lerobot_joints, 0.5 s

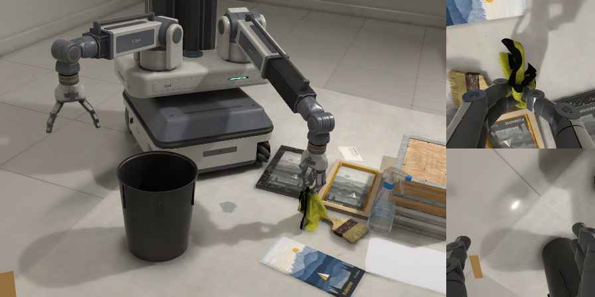R joints 55 94 21 0 -94 -145, 304 -529 320, 0 0 -100, 0 100 0, 126, tips 0 -75 146, 12 74 147, -12 74 147. L joints 0 76 192 1 -77 22, 642 171 141, -1 -1 -100, -92 -39 1, 0, tips 0 6 146, 12 -6 147, -12 -7 147. Torso joints 21. Camera 1830 -712 1062, -80 37 -48, 40 92 5
{"right_j1.pos": 54.6, "right_j2.pos": 94.3, "right_j3.pos": 20.9, "right_j4.pos": -0.2, "right_j5.pos": -94.4, "right_j6.pos": -144.6, "right_grip.pos": 100, "right_thumb_x.pos": 0.0, "right_thumb_y.pos": -74.9, "right_thumb_z.pos": 145.6, "right_index_x.pos": 11.5, "right_index_y.pos": 73.6, "right_index_z.pos": 146.7, "right_middle_x.pos": -11.5, "right_middle_y.pos": 73.6, "right_middle_z.pos": 146.7, "left_j1.pos": 0.3, "left_j2.pos": 76.0, "left_j3.pos": 192.3, "left_j4.pos": 0.6, "left_j5.pos": -76.5, "left_j6.pos": 22.4, "left_grip.pos": 0, "left_thumb_x.pos": 0.0, "left_thumb_y.pos": 5.7, "left_thumb_z.pos": 145.7, "left_index_x.pos": 11.5, "left_index_y.pos": -6.2, "left_index_z.pos": 147.0, "left_middle_x.pos": -11.5, "left_middle_y.pos": -6.7, "left_middle_z.pos": 146.9, "t1.pos": 21.1}

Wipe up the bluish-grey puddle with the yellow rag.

{"right_j1.pos": 54.6, "right_j2.pos": 94.3, "right_j3.pos": 20.9, "right_j4.pos": -0.1, "right_j5.pos": -94.4, "right_j6.pos": -144.6, "right_grip.pos": 100, "right_thumb_x.pos": 0.0, "right_thumb_y.pos": -74.9, "right_thumb_z.pos": 145.6, "right_index_x.pos": 11.5, "right_index_y.pos": 73.6, "right_index_z.pos": 146.8, "right_middle_x.pos": -11.5, "right_middle_y.pos": 73.6, "right_middle_z.pos": 146.8, "left_j1.pos": -9.2, "left_j2.pos": 78.3, "left_j3.pos": 128.1, "left_j4.pos": 0.8, "left_j5.pos": -80.2, "left_j6.pos": 27.4, "left_grip.pos": 0, "left_thumb_x.pos": 0.0, "left_thumb_y.pos": -16.7, "left_thumb_z.pos": 132.4, "left_index_x.pos": 11.5, "left_index_y.pos": 12.3, "left_index_z.pos": 137.5, "left_middle_x.pos": -11.5, "left_middle_y.pos": 11.1, "left_middle_z.pos": 137.6, "t1.pos": 21.1}
